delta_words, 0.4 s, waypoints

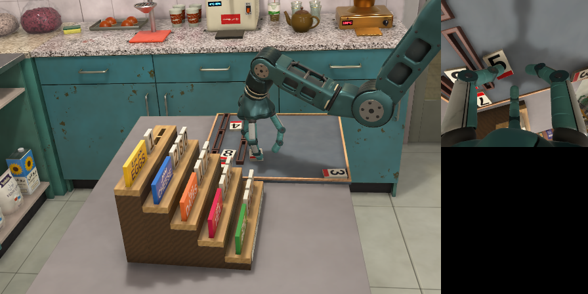R 75 606 1143, 13 98 -16, 62 -20 -76, 45, tips 0 -30 152, 27 16 153, -27 16 152. Base. Camera 644, -3 46 89, 100 6 0

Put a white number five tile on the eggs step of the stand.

R right 5 down 4 near 15 tipaway 0 open 1t500498500i500500500m500500500 B500500500
